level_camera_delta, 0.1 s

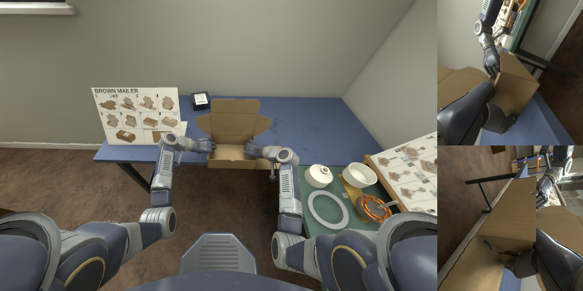R 171 629 458, 9 71 70, -99 -3 16, 0, tips 7 36 124, 22 48 125, 5 49 123, -12 49 122, -28 50 109. L -48 631 449, 26 85 46, -96 22 14, 5, tips 14 -36 124, 21 -57 123, 4 -56 126, -12 -57 122, -29 -59 110. Base. Head 0 53. Camera 1434, 0 79 61, 100 0 0

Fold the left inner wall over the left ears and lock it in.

R499504505499500500501t512538481i497482491m500496497r501495498l500499500 L500504505501500500495t503485495i500503499m500506497r500503499l501504499 B500500500
